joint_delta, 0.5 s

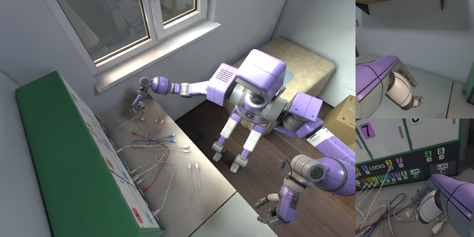R joints 24 48 59 82 83 -85 7, 398 -573 99, 36 63 -69, 87 -50 0, 0, tips 6 40 123, 22 54 126, 7 45 63, -10 43 56. L joints 120 68 -61 129 58 -79 99, 540 202 302, 43 -44 -79, -85 -50 -19, 13, tips 15 -27 124, 15 -67 125, 6 -44 74, -10 -40 66. Torso joints 343. Base. Camera 717 36 1006, -40 -37 -84, -59 81 -7

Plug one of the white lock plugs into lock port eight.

R495507488580338598713500t510517494i497481491m500500500r500500500 L500500500500500500500501t500501500i500500500m500500500r500500501 B500500500
